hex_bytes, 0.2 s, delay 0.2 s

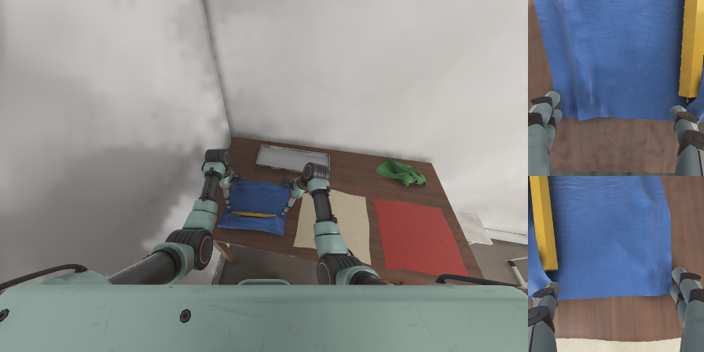R 99 720 382, -36 93 8, 19 -1 98, 126, tips 0 -76 145, 12 74 146, -12 74 146. L -145 723 412, 11 99 -4, -19 -2 -98, 126, tips 0 75 146, 12 -74 147, -12 -74 147. Base. Head 0 55. Camera 1558, 0 82 57, 100 0 0

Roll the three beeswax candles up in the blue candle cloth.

7FB7FC808800800800000800800800800800800800800800800800800800800800002800800800800800800800800800800800800800800
